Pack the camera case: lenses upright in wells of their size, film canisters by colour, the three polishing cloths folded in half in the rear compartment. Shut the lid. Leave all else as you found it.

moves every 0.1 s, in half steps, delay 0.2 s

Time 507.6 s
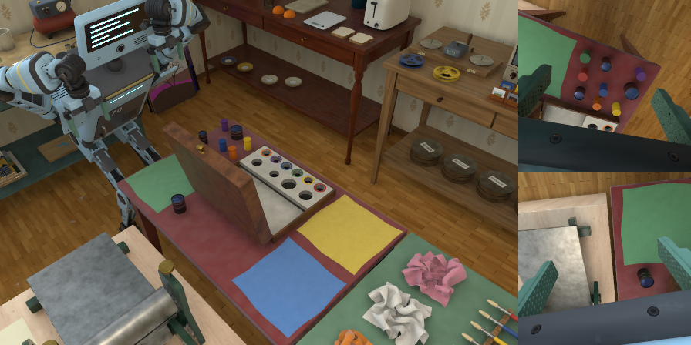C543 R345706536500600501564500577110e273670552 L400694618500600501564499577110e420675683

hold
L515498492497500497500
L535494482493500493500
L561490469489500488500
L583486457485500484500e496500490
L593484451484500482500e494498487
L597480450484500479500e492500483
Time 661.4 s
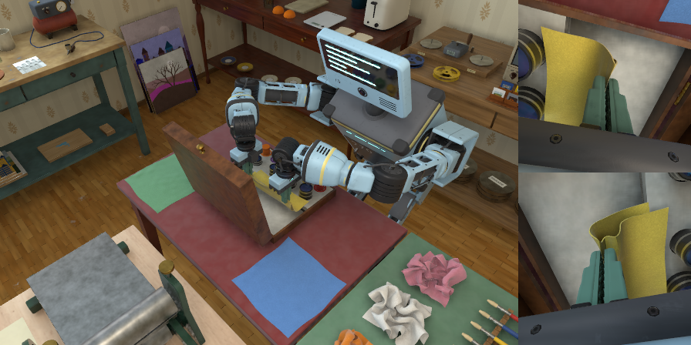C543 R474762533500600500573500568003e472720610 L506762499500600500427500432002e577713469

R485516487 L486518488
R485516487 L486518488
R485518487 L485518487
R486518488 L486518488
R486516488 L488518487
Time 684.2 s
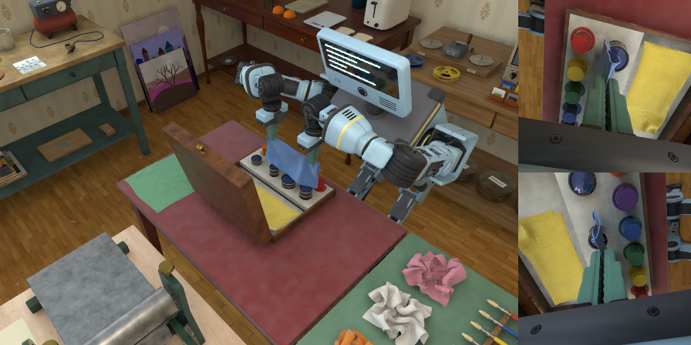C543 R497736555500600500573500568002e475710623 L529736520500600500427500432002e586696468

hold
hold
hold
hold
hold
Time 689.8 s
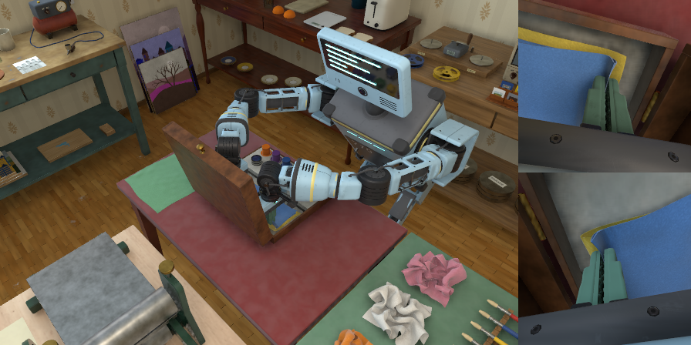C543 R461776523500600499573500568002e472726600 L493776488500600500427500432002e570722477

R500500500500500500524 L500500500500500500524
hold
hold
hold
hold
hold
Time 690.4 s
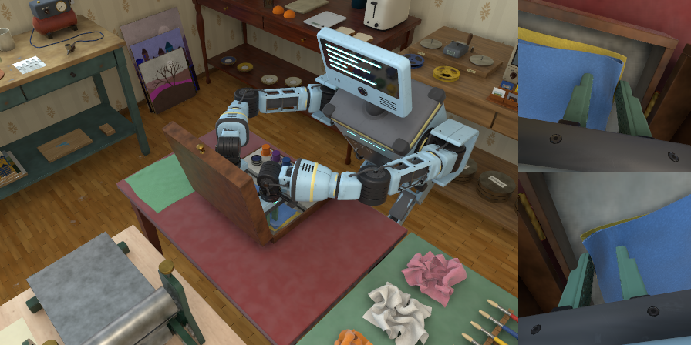C543 R461776523500600499573500568026e472726600 L493776488500600500427500432026e570722477

R499490499 L499488499
R499476499 L499474499
R499462499 L497462500
R501456501501500499518 L500456500499500499518
R508456506 L505456506
R515458513 L515460513
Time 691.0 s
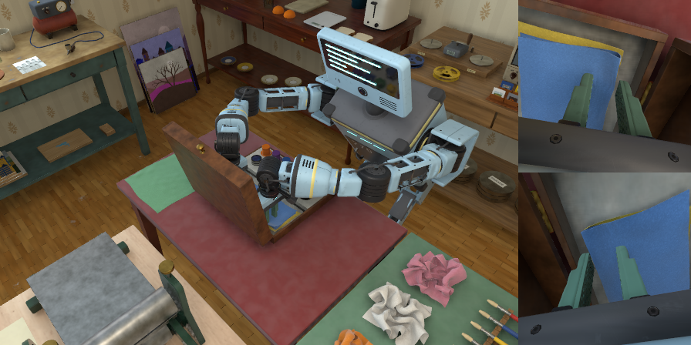C543 R461770523500600500573500568026e472724599 L493770488500600500427500432028e569720478

R520462519 L522462518
R524464521 L526462522e516470485
R527466524 L526466525
R526468525 L524468524
R520474519 L520474519
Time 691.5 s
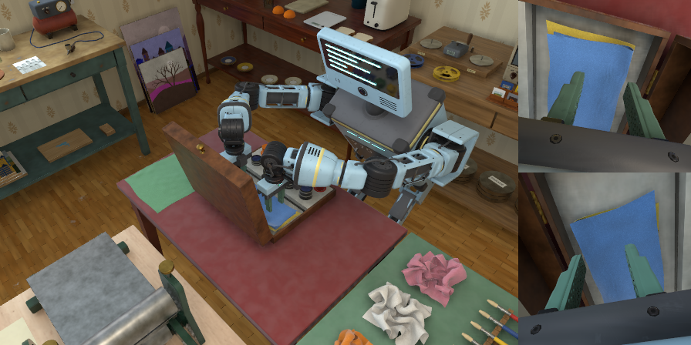C543 R466759527500600500573500568044e473720602 L497759493500600499427500432044e572713476

R514482512 L515480513
R507492505
L501498501
R500500500 L500500500
hold
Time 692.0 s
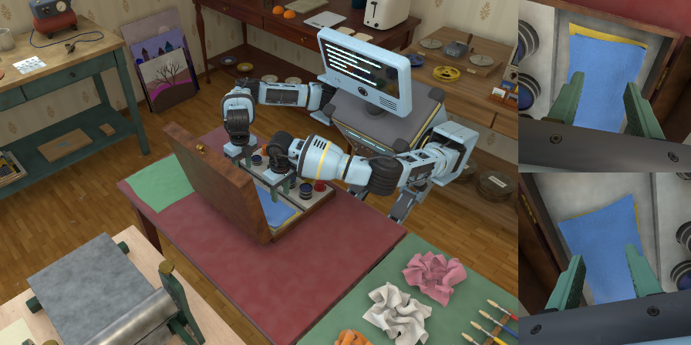C543 R470754531500600500573500568044e473718606 L501754496500600500427500432044e574710474

hold
B500498500
B500495500
B500491500
B501487500
B501483500
B501480501
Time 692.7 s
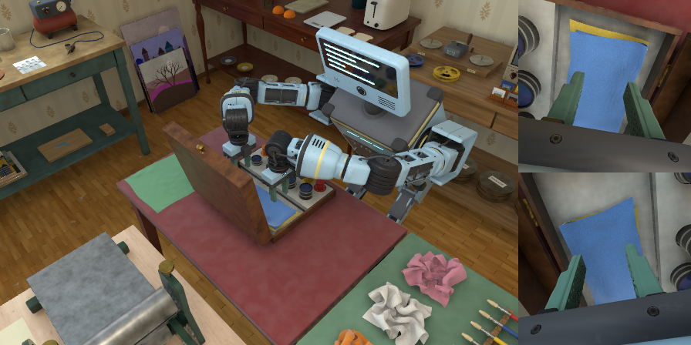C543 R468754532500600500573500568044e471718608 L500754498500600500427500432044e573710475

B500477501
B500474500
B501471500
B501469501
B501467501
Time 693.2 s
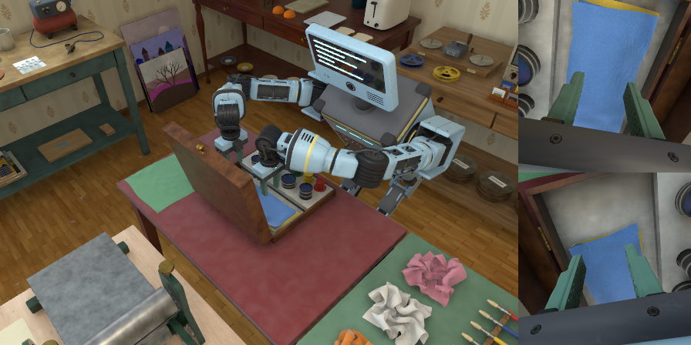C543 R461754539500600500573500568044e463718615 L493754504500600500427500432044e565710483

B501465501
B502464501
B502463500
B501462500
B501462501
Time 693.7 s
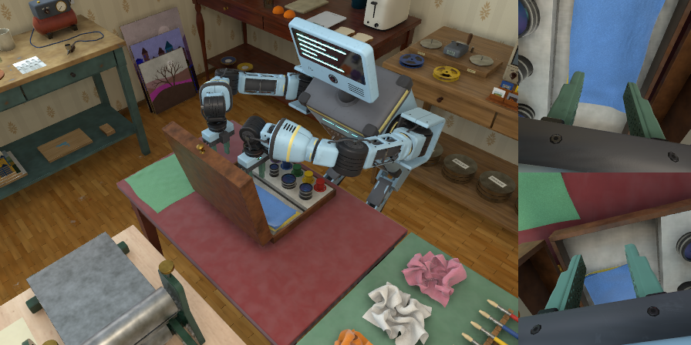C543 R447754553500600500573500569044e450718628 L479754519500600500427500432044e553710496

B501462501
B501462501
B501463501
B501464501
B501465500
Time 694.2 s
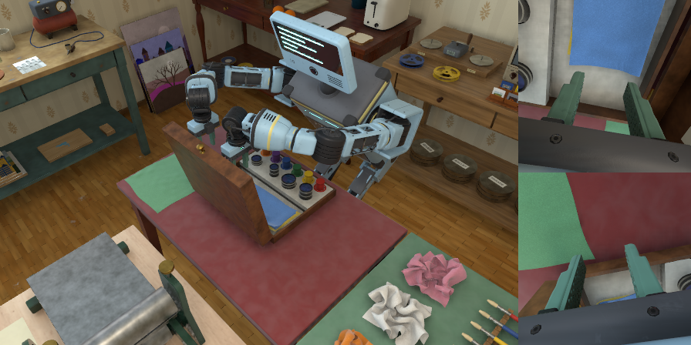C543 R433754567500600500573500569044e435718642 L465754533500600500427500431044e538710511

B501467500
B501470501
B501472501
B501475500
B501478500
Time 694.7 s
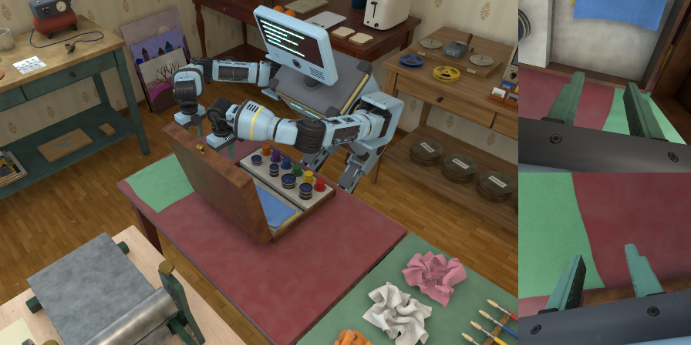C543 R420754580500600500573500569044e422718655 L452754546500600500427500431044e525710524

B501481500
B500484501
B500488501
B500492500
B500496500
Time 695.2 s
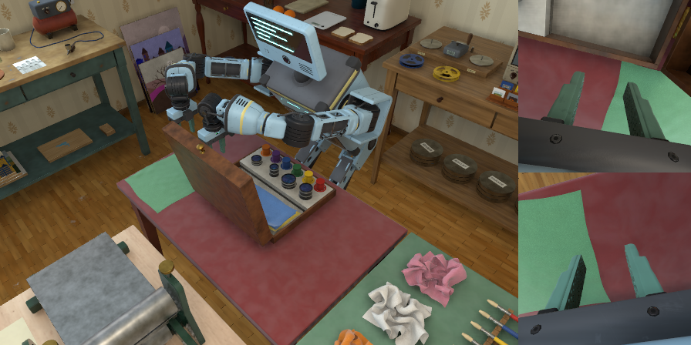C543 R411754588500600500572500569044e414718663 L444754554500600500428500431044e517710532

hold
hold
hold
hold
R493512501 L491510502
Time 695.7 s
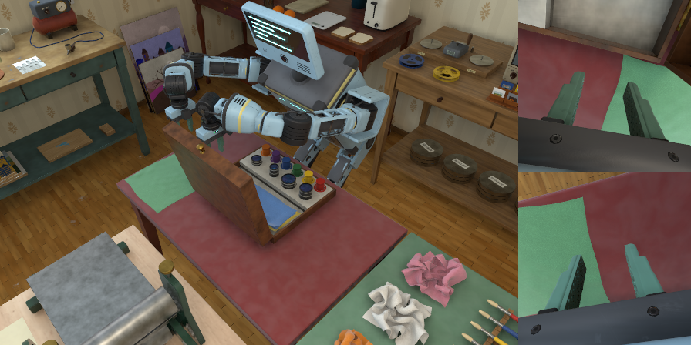C543 R410754589500600500572500569044e412718665 L442754555500600500428500431044e516710534

R487524504 L483524502
R480536505 L476536503
R474544504500502500500 L470544506
R473546506 L467546505500502500500
R476548506 L467548505
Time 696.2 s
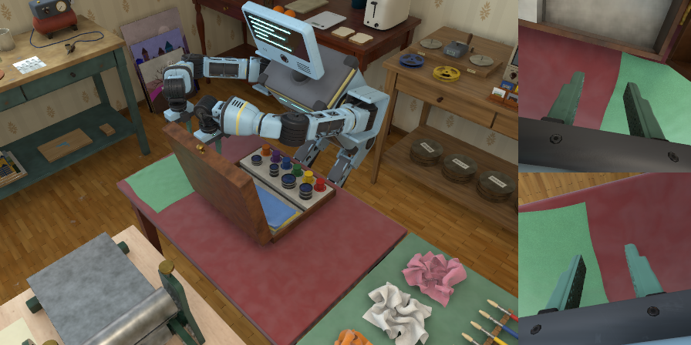C543 R408758590500600500572500569044e412720666 L439758556500600500428500431044e513712536

R480548505 L471548504
R484550503 L479550503
R490552501e498516504 L487552501
R496550498 L493552501
R500540500 L497544500
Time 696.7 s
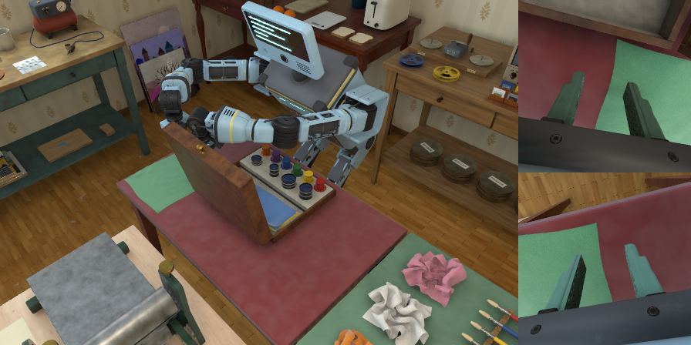C543 R402772591501600500573499568044e411727668 L431771557501600500427500432044e507721543

R500528500 L500528500
R500514500 L500514500
hold
hold
hold
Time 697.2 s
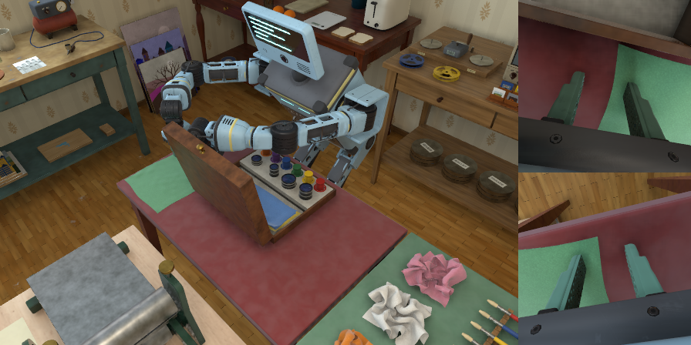C543 R401781591501600500573500568044e411730668 L431781557500600500427500432044e506726543

hold
R500502500 L500502500
L500504500
R500504500 L500506500
hold
R500504500
hold
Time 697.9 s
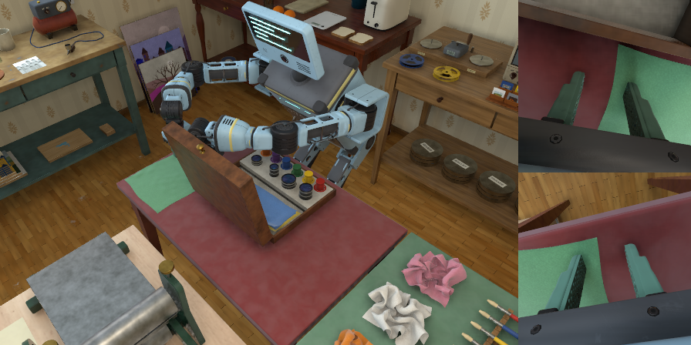C543 R401782591500600500573500568044e411730668 L431781557500600499427500432044e506726543

R499504501 L500504500
R503504503 L504504502
R507504507 L510504508
R515504513 L516504515
R522504521 L523504522
R527504527 L527502527
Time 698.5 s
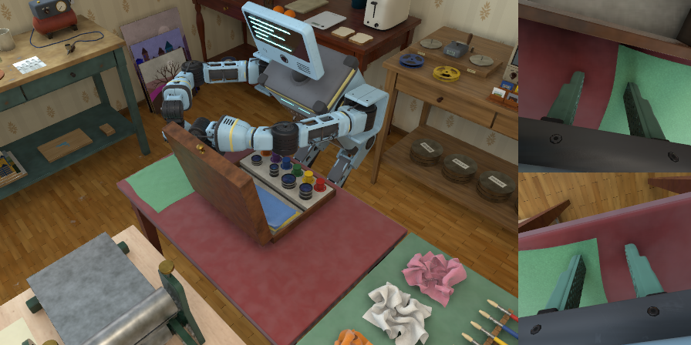C543 R402782592500600500573500568045e411731669 L432781558500600499427499432045e507726542

R527504527 L527502527
R528504525 L528502525
R528504525 L528502525
R528504525 L528504525
R527504527 L528504525
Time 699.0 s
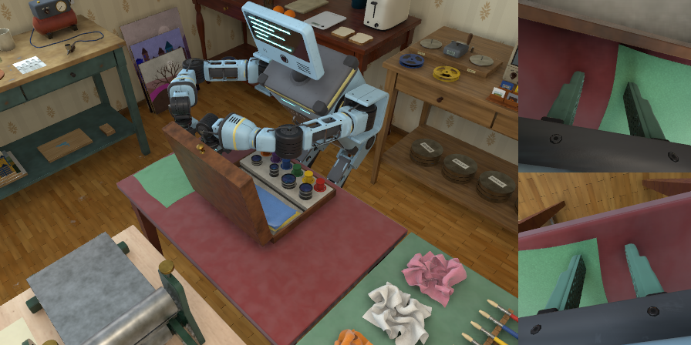C543 R409782598500600499573501568045e411731676 L438781564500600499427499432045e510726537

R527504527 L527502527
R528504525 L527502527501500499500
R528504525 L528504525
R528504525 L528504525
R528504525 L526502525
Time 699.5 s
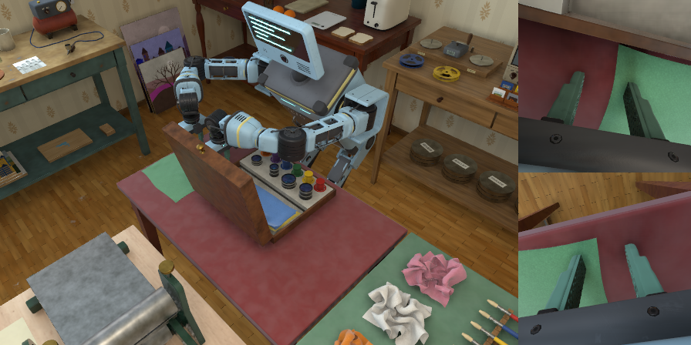C543 R416782605500600499573501568045e411732682 L446781571500600499427499432045e513726533

R527504527 L526502525
R528504528 L528504525
R530504527 L528504525
R528504525 L527502527
R528504525 L526502525
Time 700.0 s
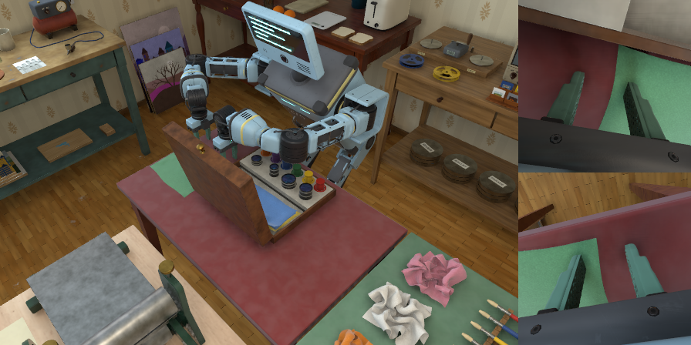C543 R423782612500600499573501568045e412732688 L453782578499600499427499432045e514726531

R528504525 L527504524
R528504525 L527504524
R524504524 L526502522
R520504519 L519502518
R514504512 L511504512
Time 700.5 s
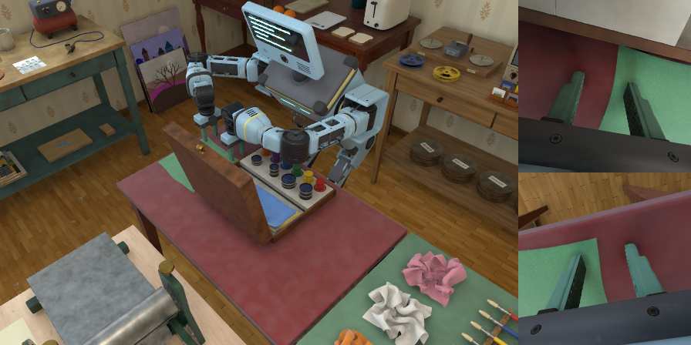C543 R430782618500600499573501568045e413732693 L460782584499600499427499432045e515726530

R508504506
hold
hold
hold
R501488501 L501486501
R499472499501502499500 L499470499
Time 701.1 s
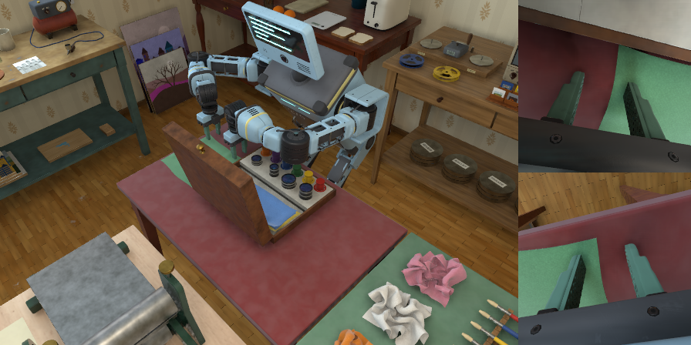C543 R432782620500600499573501568045e414732696 L462782586500600500427499432045e515726530

R484466485 L484466482
R467470470 L469472466501500499500
R455478460 L460480456
R450484456e491490460 L454484452e500492506
R447486454e492488459 L450486451e497492508
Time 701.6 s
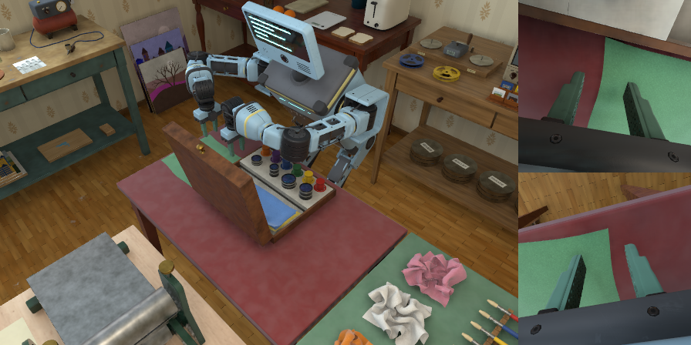C543 R429775617500600500574500568044e413731692 L459775582501600500427501432044e515724530

R447488454 L450488448e494492511
R447490454 L450490448
R448488455 L453488451
R459490467 L464492463
R473492476 L474494475
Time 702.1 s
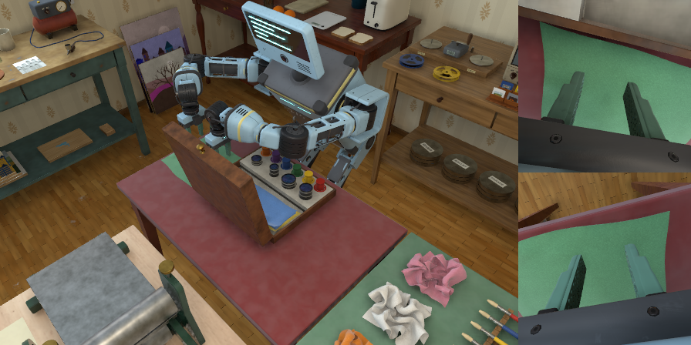C543 R415772604501600500574499568044e411728681 L446771569501600501427501432044e513722533

R486496488 L487496485
hold
hold
hold
R500512500 L500512500
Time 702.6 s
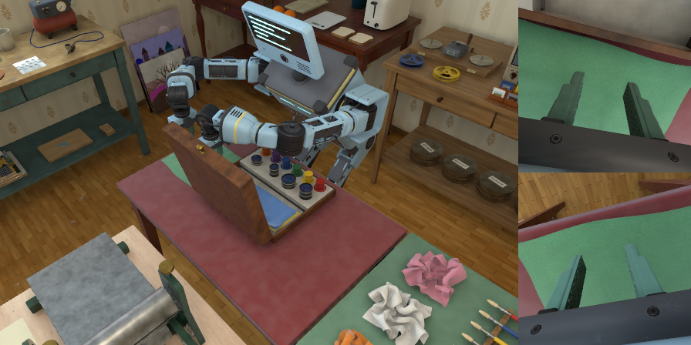C543 R408770599501600500574499568044e411728675 L440770562501600501427501432044e511722535

R500526497 L500526500
R500540497 L499540499
R500544497501498501500 L497546497500500503500
R499538499 L499540499
R500528497 L501528499e502508496
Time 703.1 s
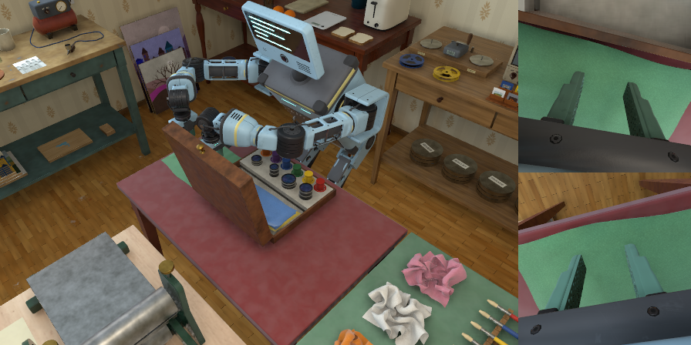C543 R408775598500600500574500568044e411730675 L440775562501600500427501432044e511725535

L500512497
R500504500
R500500500 L500500500
hold
hold
R500502500 L500502500
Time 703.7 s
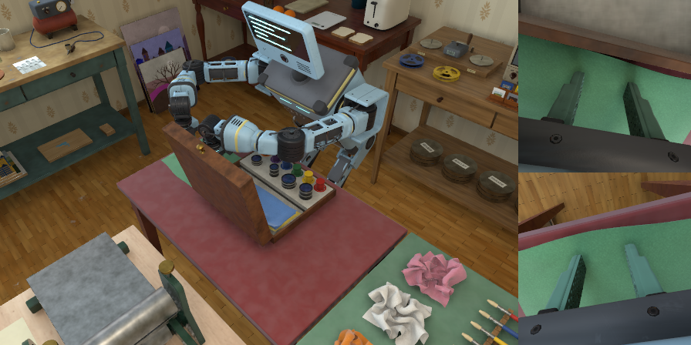C543 R408781598500600501573500568044e411733675 L439781562500600500427500432044e512727534

R500506500 L500506500
R500506500 L500508500
R500506500
R500508500
hold
hold
R500506500
hold
L500506500
hold
R500506500500500500492 L500506500500500500492
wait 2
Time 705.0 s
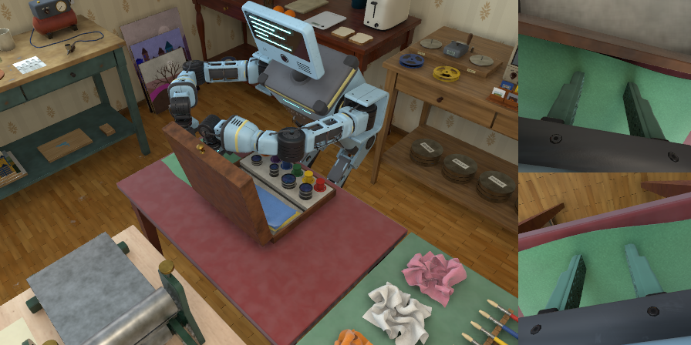C543 R408782598500600501573500568044e411733675 L439781562499600500427500432044e512727534

hold
R497506500500500500494 L499508499500500500494
hold
R499506499500500500494 L499506499500500500493
hold
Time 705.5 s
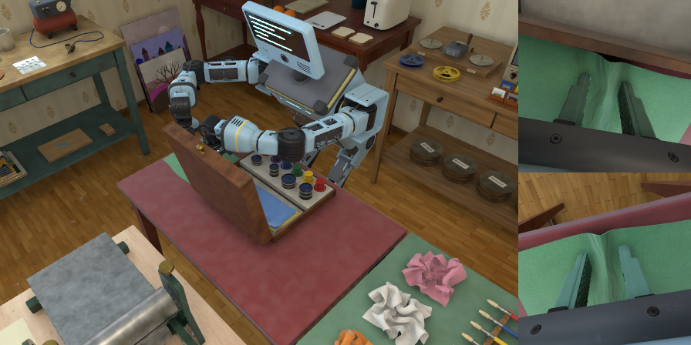C543 R408782598500600501573500568031e411733675 L440781562499600500427499432031e512727534

R500506500500500500493 L499508499500500500494
hold
R497506500500500500493 L500506500500500500493
hold
R499508499500500500496 L499508499500500500495
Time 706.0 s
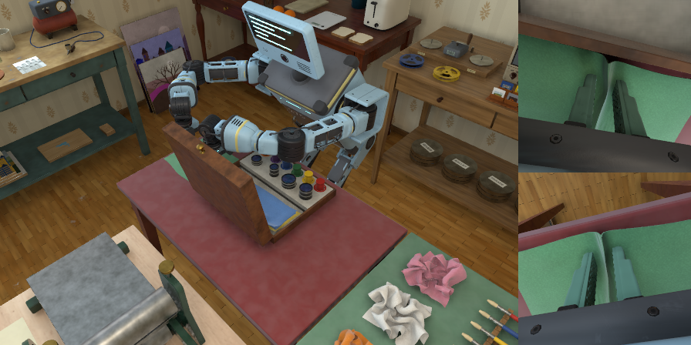C543 R409782598500600501573500568019e411733675 L439781562499600500427499432020e512727534

hold
R500506500500500500495 L499508499501500499495
hold
L500506500
hold
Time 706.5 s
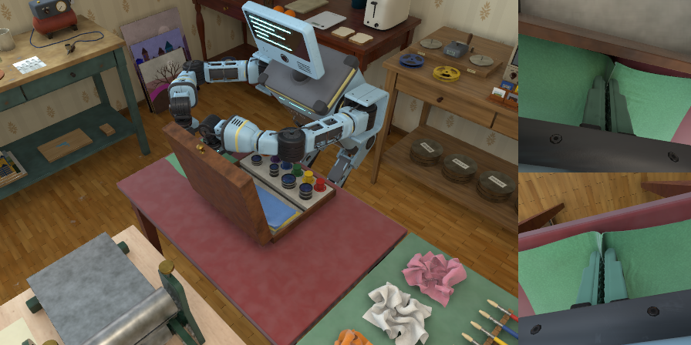C543 R409782598500600501573500569002e411733675 L439781562499600500427500432002e512728534

L500508500
hold
hold
hold
hold
hold
hold
L500506500
hold
L500508500
hold
hold
hold
hold
R497508500
hold
R497506500
hold
hold
hold
L500506500
hold
L500508500
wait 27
R497494500 L500494500
R499480499 L500480500
R500462500 L500462500
R501450501 L500450500499500499500
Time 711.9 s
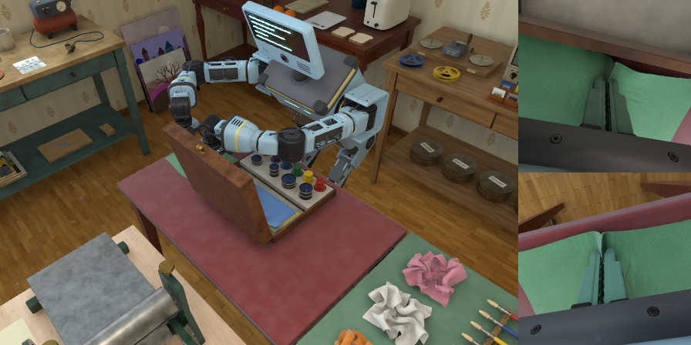C543 R408781598500600501573499569002e411733675 L439781562500600500427500432002e512727534

R501446501497502500500 L500446500
R500448500 L500446500
R500448500500500500500 L500448500
R501446499 L503448500
R504448502e500490494 L507448502e503466506
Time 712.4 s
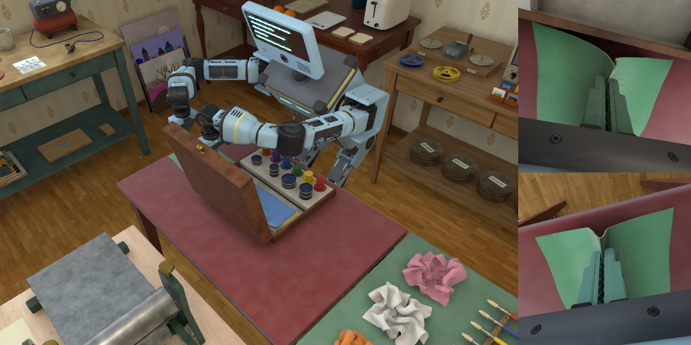C543 R408769598500600500573500568002e411729675 L439768562500600500427500432002e512721535

R508450503e503470500 L508450503
R515454505e504458504 L515454505
R521456505 L522458507
R528462510e505470506 L528462507
R532460509e507464510 L532460509
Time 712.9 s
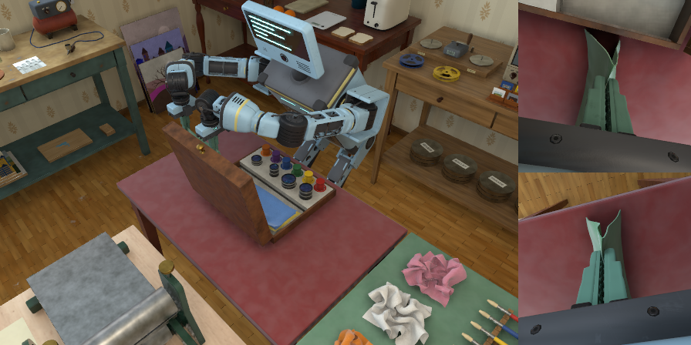C543 R410754599499600500573501568002e411721674 L441754563500600500427500432002e513712536

R536462510e508462509 L538462512
R538464512e507470507 L538464512
R536464510 L536464510
R536466507 L536468507499500499500
R538470500 L539472505e522478485
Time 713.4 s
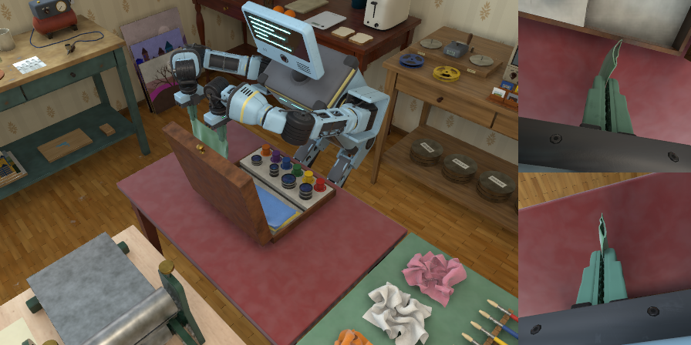C543 R419744601499600500573501568002e413712675 L450744566500600500427500432002e518707532

R540476496 L540476499e531468483
R542482489 L540482491e532474479
R542486484499500499500 L542486484e534488472
R544494477 L544494477e537498466
R542498472 L544498474
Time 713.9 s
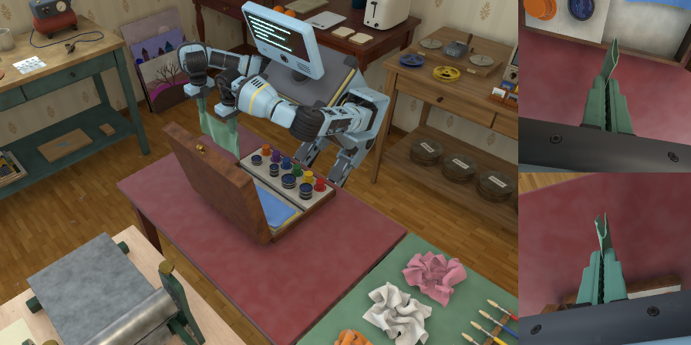C543 R428737602499600500573500568002e414708673 L460737566500600499427500432002e525701527

R543500470 L544498471
R543500470 L544500471
R544500471e510484464 L544500471
R544500471e512482465 L545500470
R544500468 L545500470
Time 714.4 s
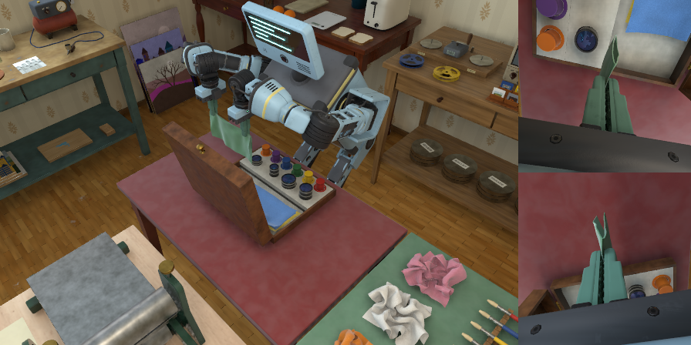C543 R441736594500600500573500568002e416705663 L473735559500600500427500432002e535701518

R544500468 L544500471
R544500468 L544500471
R543500470 L544500471e545502478
R544500471 L545500470e551500478
R544500471 L544500471
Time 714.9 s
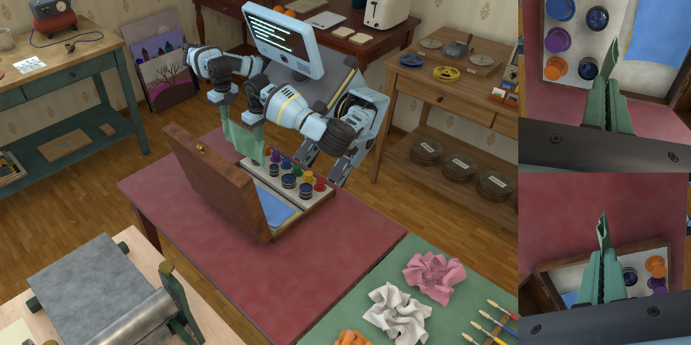C543 R453736585500600500573500568002e419701652 L485735551500600500427500432002e547703510

R545500470 L544500471
R543500470 L544500471
R543500470e525486462 L545500470
R543500470e526484463 L544500471
R545500470 L544500471
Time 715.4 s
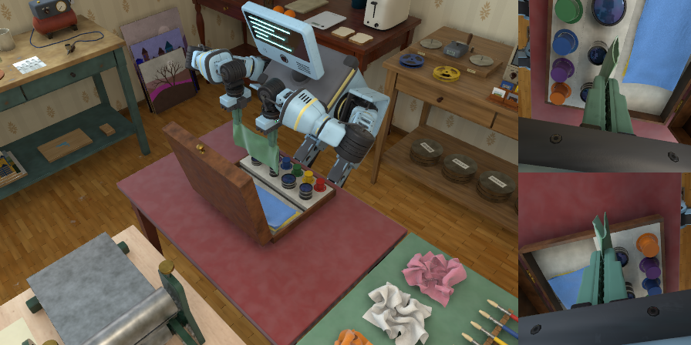C543 R466736577500600500573500568002e424699641 L497735542501600500427500432002e560705504

R545500470 L544500471
R543500470 L544500471
R543498470 L544500471
R543500470 L544500471497500500500
R543502470e534490466 L543500470e551506497
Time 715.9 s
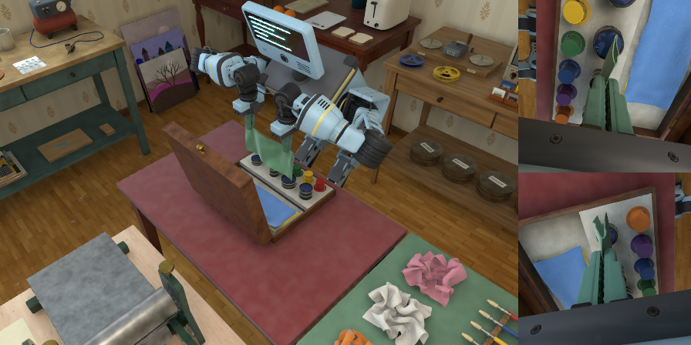C543 R478736569500600500573500568002e432696630 L510735534501600500427501432002e573708501

R537504469 L535502471
R527506470 L527506470
R513512469 L514512471e530506500
R504516472 L504516472e527496503
R499510484 L501510483
